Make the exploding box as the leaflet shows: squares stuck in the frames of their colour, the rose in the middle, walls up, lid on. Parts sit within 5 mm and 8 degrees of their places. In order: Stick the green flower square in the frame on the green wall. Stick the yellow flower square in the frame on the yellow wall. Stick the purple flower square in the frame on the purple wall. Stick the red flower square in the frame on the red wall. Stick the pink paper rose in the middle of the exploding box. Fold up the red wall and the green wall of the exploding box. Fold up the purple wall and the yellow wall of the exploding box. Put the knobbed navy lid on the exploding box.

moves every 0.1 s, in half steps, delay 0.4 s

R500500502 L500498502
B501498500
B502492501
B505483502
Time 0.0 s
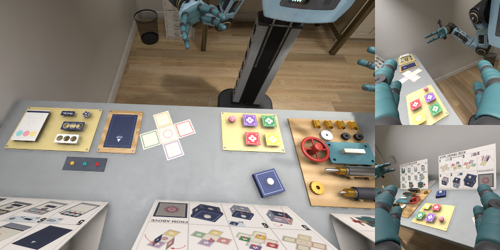C560 R514590388540507409411526463112t519434631i519566631m481566631r481434631e542629476 L619584342411507545545517587112t519566631i519434631m481434631r481566631e695609383

B507474503
B510466504
B512459505
B514452506
B515446506
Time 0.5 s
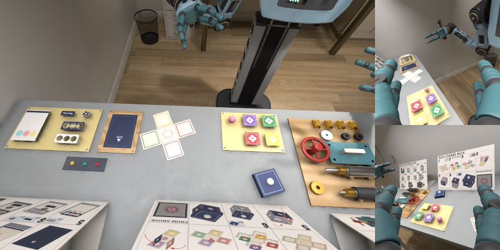C560 R510589387541507409411526462112t519434631i519566631m481566631r481434631e539629475 L616584342411507545545518588112t519566631i519434631m481434631r481566631e691609383

B517441507
B518437507
B519435507
L499500502 B519433508
B519432508
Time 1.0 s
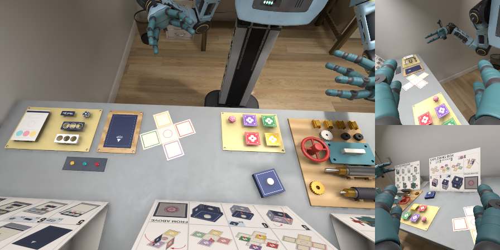C560 R485589381542507410412526461112t519434631i519566631m481566631r481434631e515629471 L592584338410507543543517588112t519566631i519434631m481434631r481566631e669609381

B519432508
B519434507
B519437507
B517441507
B516446507
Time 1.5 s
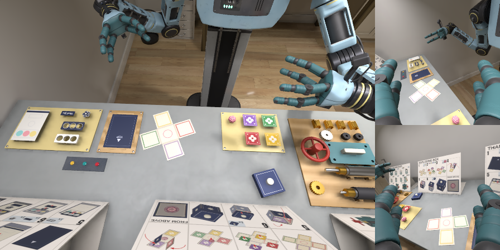C560 R451590372545507411413526458112t519434631i519566631m481566631r481434631e478629462 L558584332409507540541517590112t519566631i519434631m481434631r481566631e635609378

B514452506
B512458505
B510465504
R505496503 B508473503
B505482502
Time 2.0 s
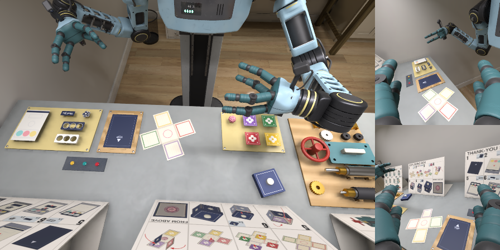C560 R419590363547507412414526456112t519434631i519566631m481566631r481434631e444629454 L528584326408507538538517591112t519566631i519434631m481434631r481566631e603609373

B502490501
hold
hold
hold
hold
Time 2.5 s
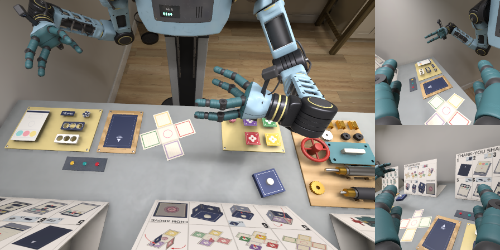C560 R405590359549507413415526455112t519434631i519566631m481566631r481434631e427629449 L514584322407507537537517591112t519566631i519434631m481434631r481566631e587609371

hold
hold
hold
hold
hold
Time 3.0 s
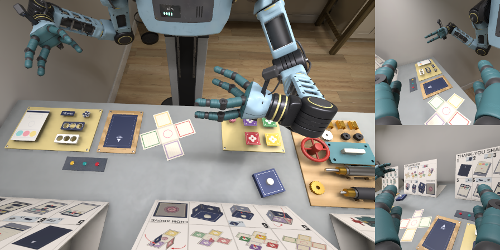C560 R405589359548507413415526455112t519434631i519566631m481566631r481434631e425629449 L514584322407507537537517591112t519566631i519434631m481434631r481566631e586609370

hold
Rt500501500
Rt500515506i500493503m500493503r500507503
Rt500544509i500477508m500477508r500523508
Rt500570502i500458509m500458509r500542509
Rt500584483i500449505m500449505r500551505
Rt500563478i500464502m500464502r500536502
Rt500534482i500481500m500481500r500519500
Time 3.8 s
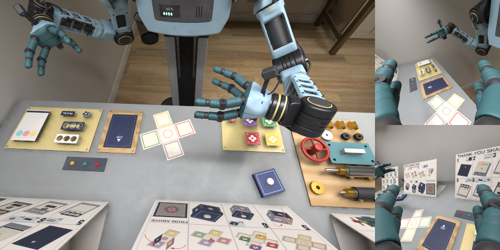C560 R405589359548507413415526455106t519441634i519563632m481563632r481437632e425629449 L514584323407507537537517591112t519566631i519434631m481434631r481566631e586609370

Rt500516489m500496500r500504500
Rt500511491i500486500m500495499r500505499
Ri500487500m500496499r500504499 L503500503t500494500i500506500m500506500r500494500
R506504501500498502500t500512490i500490500 L514510507507494494500t500488500i500512500m500512500r500488500
R510510500501496504500t500514488 L529520512516488490500t500488500i500512500m500512500r500488500
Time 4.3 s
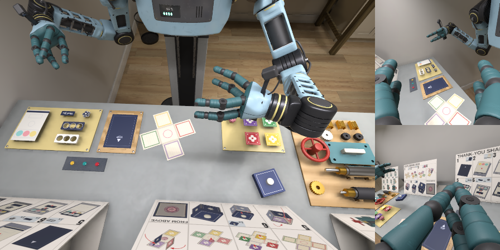C560 R405589359548507413415526455000t519520629i519531641m481515640r481485640e425629449 L514584323407507537537517591112t519566631i519434631m481434631r481566631e586609370

R518516498501494506500t500513488i500491500 L545534516525482484500t500489500i500511500m500511500r500489500
R526522496502492508500 L556540522530478481500t500489500i500511500m500511500r500489500
R533530492504488509500t500512489i500490500 L563546522534476478500t500489500i500511500m500511500r500489500
R537538491505486511500t500512488i500485499 L565548524533474476500t500489500i500511500m500511500r500489500
R542544488505484513500i500487499 L565550524535474475500t500489500i500511500m500511500r500489500
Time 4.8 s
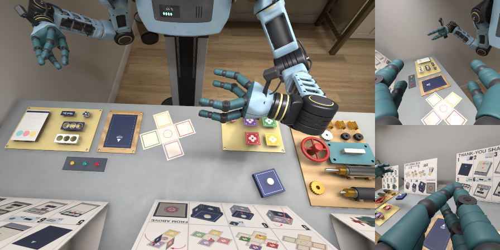C560 R406591359549508413415525454000t519518629i519530641m481511639r481489639e426629449 L517586323406508533534511593093t519554631i519445631m481445631r481555631e588609372

R546550487506482515500i500491500 L565550524535474475500t500489500i500511500m500511500r500489500
R552554486506480517500t500512488i500489499 L565550524536474477500t500489500i500511500m500511500r500489500
R555556487506480517500i500486499 L565548524536474477500t500488500i500512500m500512500r500488500
R555556487506480517500i500491500 L565548524535474475500t500488500i500512500m500512500r500488500
R555554487506480519500i500488499 L563548524535474475500t500487500i500512500m500512500r500488500
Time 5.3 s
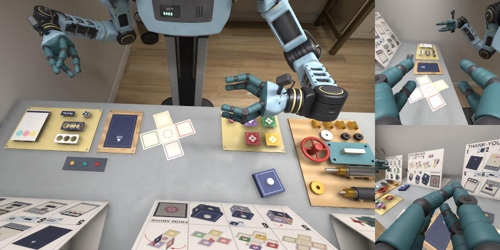C560 R413598357556514418418520447000t519517627i519528641m481511639r481489639e427629450 L529596327403517519516485597062t519538631i519460631m481460631r481540631e601610386

R552554486506480519500t500511490i500491500 L563550524535474475500t500494500i500513500m500513500r500487500
R554556485506478519500i500494500 L563548522535474475500t500494500i500506500m500506500r500494500
R554556485506478517500 L563548522535474475500i500506500m500506500r500494500
R554556485506480517500t500510491i500495500 L563548522537474475500t500493498i500507497m500507497r500493497
R552556486506480517500t500509491 L561548523537474475500t500499499i500502499m500502499r500498499
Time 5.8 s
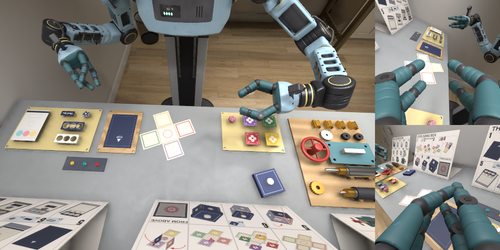C560 R425609353565524427424513436000t519518626i519529641m481511639r481489639e428629450 L543607331405530506493460591028t519520631i519476632m481476632r481524632e612604400

R552556486506480519500t500510491i500495500 L563548522537474475500i500501500m500501500r500499500
R552556486506480519500 L563548522535474475500t500502501
R554554485506480519500 L563550522535474475500
R554554485506480517500 L563550522535474475500
R554554485506480517500t500510492e487508472 L563550522535474473500
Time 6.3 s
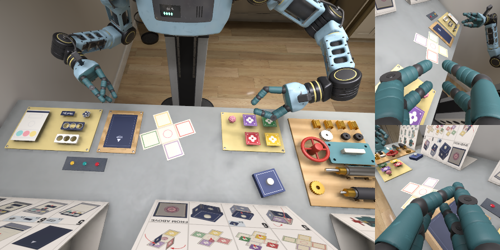C560 R436621350571535438433507426000t519518625i519531641m481511639r481489639e426629450 L556617335410545498469441575014t519514630i519485630m481485630r481515630e619594411

R552556486506480517500e489508470 L561550523535474473500
R552554486506480517500t500510493i500494499e488508468 L560550521537474475500
R548550487506480517500e488506468 L560552521537474475500
R544546488506482515500i500492499 L560552519537472475500
R537540489505486513500i500491499 L558554519535472473500
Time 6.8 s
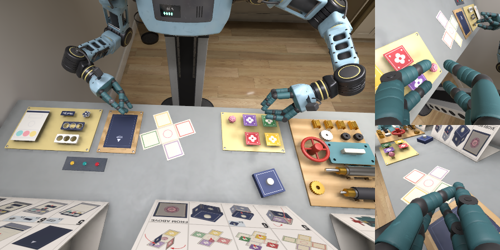C560 R447633347574546451443502418000t519519624i519531641m481511639r481489639e423629446 L569628339420560495447432551016t519516631i519484631m481484631r481516631e621590417

R531534493505488511500i500490499 L555554518535474475500
R525526494502490510500t500507494i500488498 L549550517531476476500
R519518495i500490499 L540544515528480481500
R512512497501496504500 L527528510517486486500
Rt500507495
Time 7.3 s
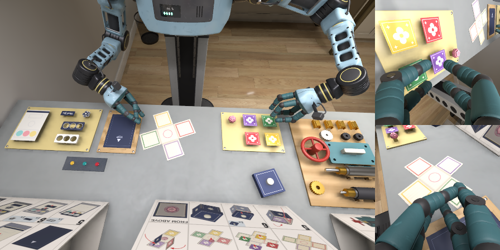C560 R457643344574556462454501411000t519521624i519532640m481511639r481489639e421631440 L582639343432573498428434521016t519516631i519484631m481484631r481516631e622587420

Ri500491499
hold
hold
hold
hold
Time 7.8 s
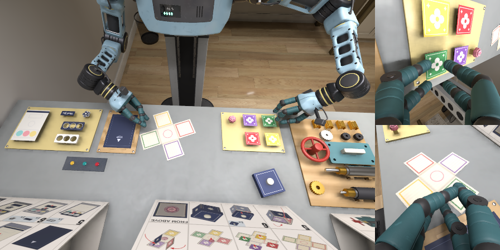C560 R460646343573559466458500409000t519521624i519531640m481511639r481489639e420631437 L589646345439579502421439503016t519516631i519484631m481484631r481516631e623584419

R497498505i500490499
L497498503
hold
Ri500490499
Rt500506496
L499498502
hold
R500500502t500506495
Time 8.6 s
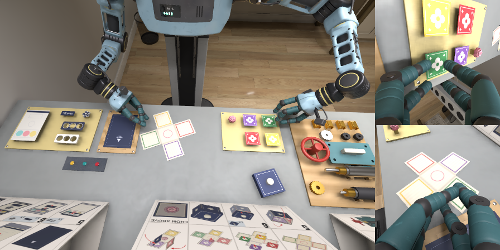C560 R460646344573559466458500409000t519522623i519532639m481511639r481489639e420631437 L588646345440580502420440503016t519516631i519484631m481484631r481516631e623584419

R507512496 L499506502
R517524492i500490500 L499514502
R524532488t500505495 L496520501502500500500e504488489
R526532488 L496522499e504484483
R524526490 L498526500e504484483
R521518493 L498526500
R519510494t500506495i500490499 L499520502
R522504491 L497510503t500495500i500505500m500505500r500495500
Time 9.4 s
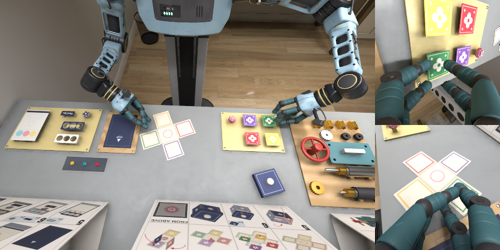C560 R462649342573559466458500409000t519523623i519533639m481511639r481489639e421632436 L588648346440580502420440503016t519516631i519484631m481484631r481516631e623583418

R528502487e517506484 L494502501
R532502486i500490499m500498500e520506481 L490496502t500494500i500505500m500505500r500495500
R536502486e522506481 L488492501t500494500r500495500
R537502483t500506496e520506479 L488492503t500494500i500499500m500499500r500495500
R535502484m500501500e518506479 Lt500494500r500495500
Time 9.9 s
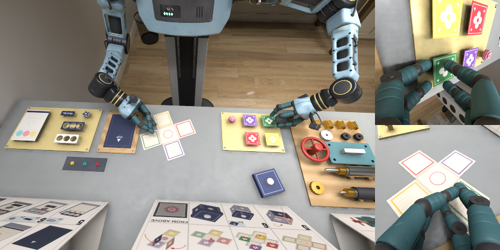C560 R467653340573559466458500409000t519522623i519532639m481511639r481489639e423633435 L588652345440580503420440503015t519515631i519484631m481484631r481516631e624581415

R534500486e516506482 L494496501r500495500
R526500490r500500501e513504487 Lt500497498i500507498m500507498r500496498
R517500494t500505495e510502490 L498498500t500495497i500513496m500513496r500491496
R504494499r500501500 Lt500492496i500517494m500516494r500488494
R495488503i500490500r500499500 Li500513495m500512495
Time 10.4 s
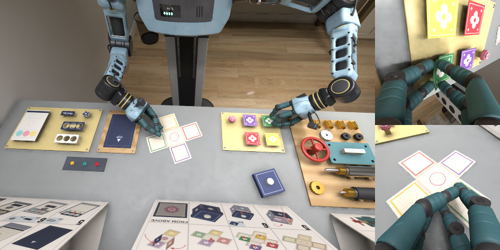C560 R474653337573559466458500409000t519523623i519532639m481509639r481490639e427634431 L586652346440580503420440503002t519506631i519488631m481488631r481508631e624581416

Rr500499500 Lt500492496i500511495
R493492504r500499500 Lm500510496
hold
hold
R499498502
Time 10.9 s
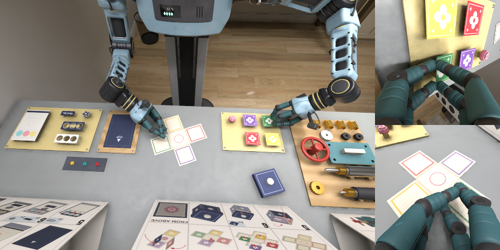C560 R478652336573559466458500409000t519523623i519532639m481510639r481491640e428635429 L586652345440580503420440503000t519504630i519492631m481492630r481504630e624581416

Ri500490499
Le497516503
Le487548515
Rt500506496i500490499 Le476578522
Le464598523
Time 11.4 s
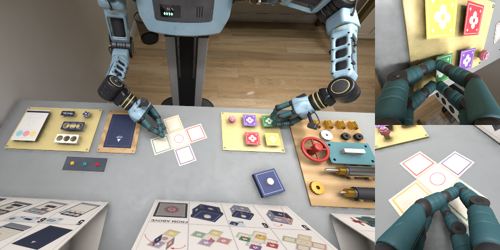C560 R477651336573559466458500409000t519523623i519532639m481510639r481490640e428634429 L586651345440580503420440503000t519503630i519491631m481492631r481504630e624581416

Le455606519
Le445608511
Rt500505495 L496498501e439602502
R496498499500498500500i500489500 L496484501e452572497
R493498496500496500500 L494466501e474536496
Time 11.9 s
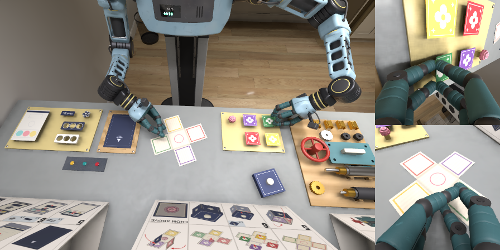C560 R477651336573559466458500409000t519523623i519532639m481510639r481490640e428634429 L586651345440580503420440503000t519503630i519491631m481492631r481504630e621591419

R490496492500494498500 L484442500500498502500
R490494490500494498500 L466424496499494504500
R487494487500492500500 L434430489498490509500
R484494483500490500500 L400448484498486511500
R481492480500490500500i500490499 L376470479499484513500
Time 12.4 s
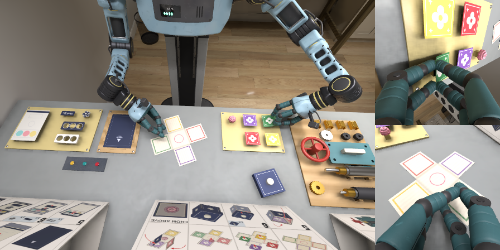C560 R477651335573559466458500409000t519523623i519533639m481510639r481490640e428634428 L586649345440580503420440503000t519503630i519491631m481492631r481504630e611608420

R478492476500488500500 L364486478499482513500
R475488473500486500500 L359494477497482513500
R475488471500484500500i500490499 L359496475497482513500
R472486467500484500500t500506496e487492443 L359496475497482515500
R472488466498482500500 L357496476497480515500
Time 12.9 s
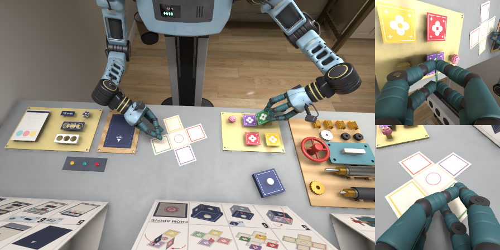C560 R474650332575559471464500407000t519523623i519532639m481510639r481490640e425634423 L572638342436577498423436498000t519503630i519491631m481492631r481504630e609610419

R472488466500482500500 L357498476497480515500
R472488466500482500500 L357498476497480513500
R472486466500484500500t500505495 L359498475497482513500
R472486467498484500500 L359500475495482513500
R474488469498484500500i500489500 L359508477495482513500
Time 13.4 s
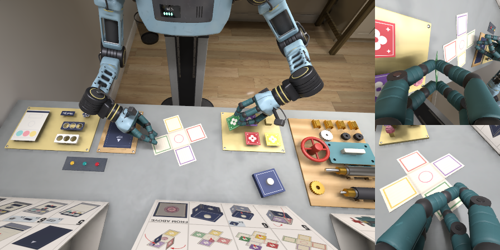C560 R469648326578559479474500403000t519523623i519532639m481510639r481490640e422633412 L544637337431572489429430489000t519503630i519491631m481492631r481504630e603618414

R477488472498486500500 L359518477497482513500
R480490476500486500500 L362530479498486511500
R481490478500488500500 L366538478497490507500
R483492481500490500500 L374542478
R486492485500492500500 L385542481
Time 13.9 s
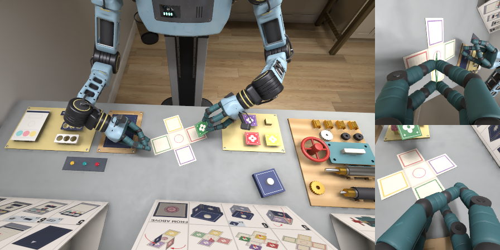C560 R464646319580559489486500401000t519523623i519533639m481510639r481490640e418629401 L516638331427565479437424482000t519503630i519491631m481492631r481504630e590626407

R489494488500494500500i500490499 L404536485
R492494492 L426530490
R497496495t500506496 L456518496
R500496498499498502500i500489499 L477510499
hold
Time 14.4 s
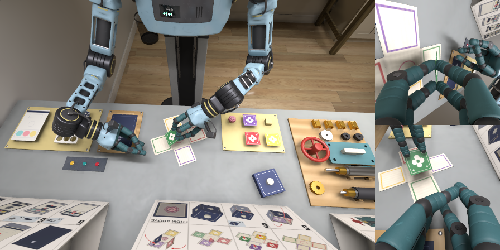C560 R460644315581558496495500400000t519523623i519532639m481510639r481490640e417625393 L490645325426562474442421478000t519503630i519491631m481492631r481504630e573632400

hold
R500500502500500500500t500505495i500489499
Ri500489500
L502500501
Rt500505495
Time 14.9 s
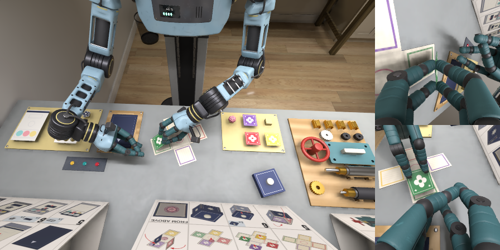C560 R459644313581559497497500400000t519523624i519532639m481510639r481490640e416624390 L480649324426562473442421479000t519503630i519491631m481492631r481504630e566633398

R503498503 L506502501
R505498503i500490499
Ri500490499
R502500501 Lt500494497i500512495m500511495r500490495
Ri500490499
Rt500506496
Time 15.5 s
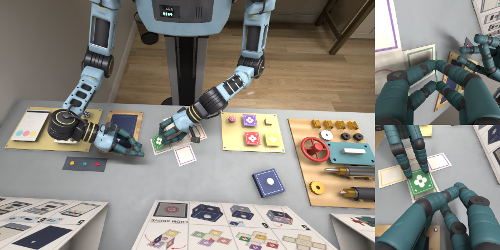C560 R459644313581559497497500400000t519523623i519532639m481510639r481490640e416624390 L480649324426562473442421479000t519503630i519491631m481492631r481504630e566633398

hold
R505498505 L500500502
R519498512 L499508502
R536502524t500505495 L499516502
R555510534 L499522502501498496500
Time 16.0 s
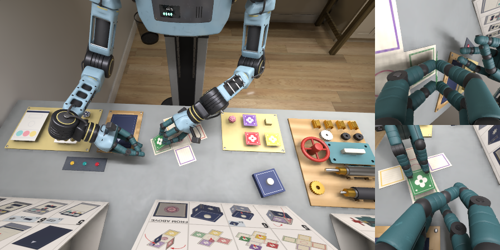C560 R459644313581559497497500400000t519523623i519532639m481510639r481490640e416624391 L480649324426562473442421479000t519504630i519492631m481492630r481504630e566633398

R562520539 L500522502503498493500
R553530535 L502520501504498489500
R539536526 L505516503505500485500
R522536515 L505512503505500485500
R512532507 L502508501503500487500
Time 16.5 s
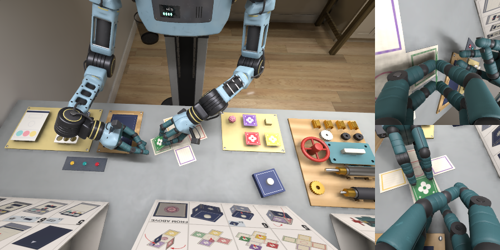C560 R464644316581559497497500400000t519523623i519532639m481510639r481490640e417626393 L480651324426562473442422478000t519504630i519492631m481492630r481504630e566633399

R505526505 L502504501
R501518504 Lt500495498i500508497m500507497r500494497
Rt500506496 L500496502t500499499i500502499m500502499r500498499
R500510502m500499500 L500494502t500502500i500498500m500498500r500502500
L500492502t500504500i500496500m500496500r500503500
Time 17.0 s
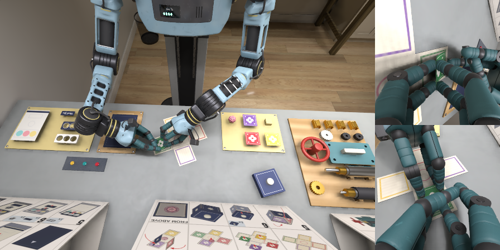C560 R471651321581559497497500400000t519523623i519532639m481510639r481490640e420628398 L481655324432569475435428476000t519504630i519492631m481492630r481504630e564632397

Rr500499500 L502492501t500508500i500493500m500493500r500507500
Rt500505495 Lt500514500i500486499m500487500r500514500
Li500486499m500491500r500512500
Ri500489500 Li500487498
Rr500501500 Li500491499r500504500
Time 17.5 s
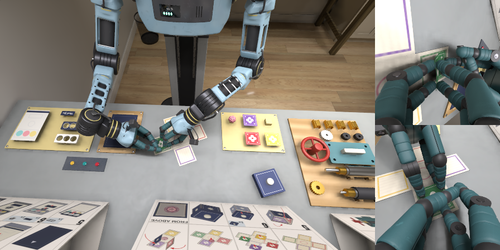C560 R472652321581558497497500400000t519523623i519532639m481510640r481490639e420628398 L481655324434570475434429476000t519506630i519490631m481490631r481507630e564632396

Lt500501501i500492500
Li500492501
Rr500499500 L508498500
Ri500490499 L509498502502500500500
L512496506i500495502
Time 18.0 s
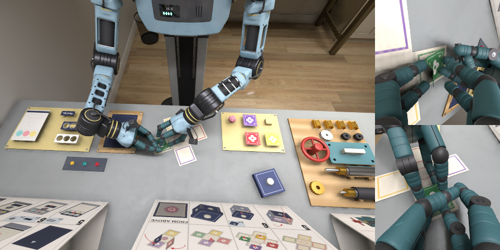C560 R472652321582558497497499400000t519523623i519533639m481510640r481490639e420629398 L480654324433570475434429476025t519519630i519478630m481480631r481519631e564632396

Rr500500501 L518494506t500497500i500495502m500501501r500499501
Rt500506496i500490499 L536488506500502498500t500498499i500505501m500502500r500499500
R500508502 L556480503500506498500t500496499i500505500m500505499r500495499
R500502502r500498500 L582468501499510496500t500493498i500512498m500511497r500490497
R500492502i500489499 L607458500501512496500t500491497i500512496m500513495r500487495
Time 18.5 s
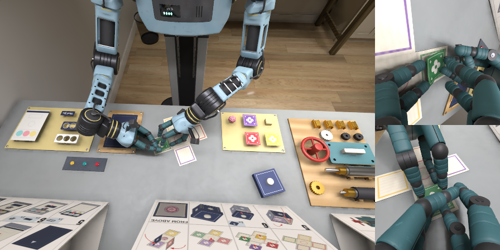C560 R472652321581558497497500400000t519523623i519532639m481510640r481490639e420628398 L482654325433570475434429475029t519520631i519475630m481480631r481520631e564632396

R511486502t500505495r500497501 L625458500501514496500t500501501i500504500m500500501r500500501
R524482498i500489500m500501500 L638460501501516496500
R527492500r500499500 L644468502501518496500t500505502i500499502
R521510501e516502496 L648476503501518494500
R511518502e512502499 L648484501503518493500
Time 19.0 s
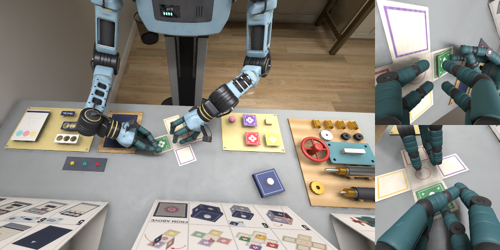C560 R472652321581558497497500400000t519523623i519533639m481510639r481490640e420629398 L494649325434572478432430478013t519512629i519483630m481488629r481512629e573631397

R502516501r500501500e510502500 L648488501503516493500
R500502502 L650490500503516493500
R500492502m500499500 L650490500501516494500
R509488510r500502499 L650492500501518494500
R521486522i500489499m500499500r500499500 L650492500501518494500
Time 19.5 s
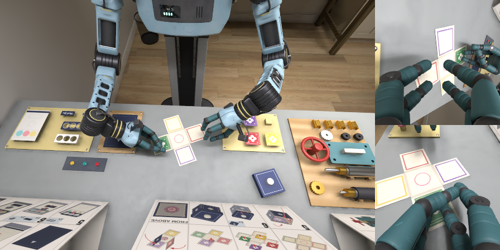C560 R475652320581559497497500400000t519523623i519533639m481511639r481488640e422629397 L523643325434574485427433486016t519516631i519484631m481485631r481516631e589625400

R524496525t500506496r500500499 L650496500501518494500
R519510518r500499500 L648504501501516494500
R509516510 L642512500501516494500
R503514503 L631518500501514494500
R499500502t500505495 L611520501501512494500
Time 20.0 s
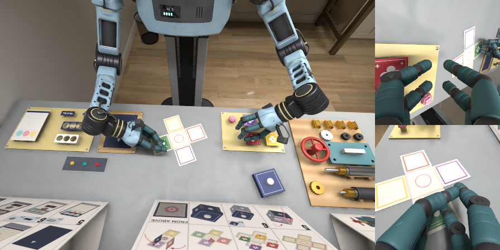C560 R477651321581559497497500400000t519523623i519532639m481510639r481490640e422629398 L553642325436577493424436494016t519516631i519484631m481484631r481516631e601617403

R499488502m500501500r500501500 L589518502501510496500
R494474499r500501500 L558512501
R487462497
R485466497r500500501
hold
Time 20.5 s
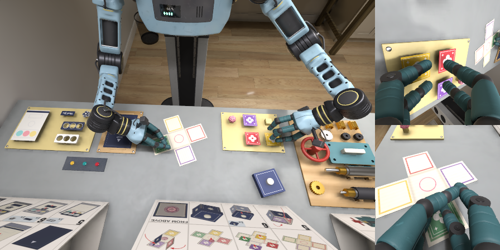C560 R479652324581559497497500400000t519523624i519533639m481510640r481490639e423630400 L580644326438579500421438501016t519516631i519484631m481484631r481516631e608610401

R494490501
hold
Rr500499500
Rt500506496r500500499
hold
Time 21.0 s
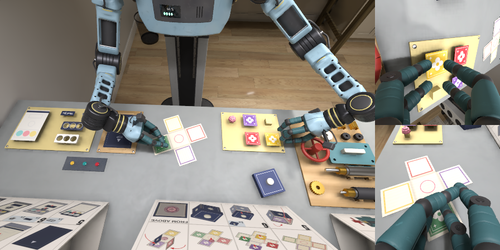C560 R478647323581559497497500400000t519523623i519532639m481511640r481490640e421629399 L588646326439579502421439503016t519516631i519484631m481484631r481516631e609608400

hold
R496498501 L497498503
L495498503
Rt500505495r500500501
hold
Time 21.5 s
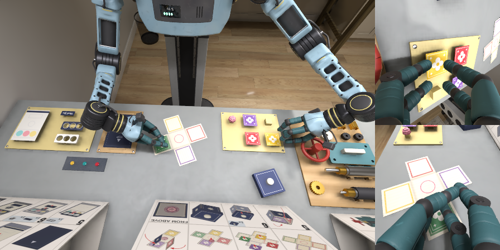C560 R477647323581559497497500400000t519523624i519532639m481511640r481490639e421629399 L588646325439579502421439503016t519516631i519484631m481484631r481516631e609608400

Rt500505494i500489500
Rt500505495
hold
Ri500490499r500499500 L498500500
Rr500500499 L498512500
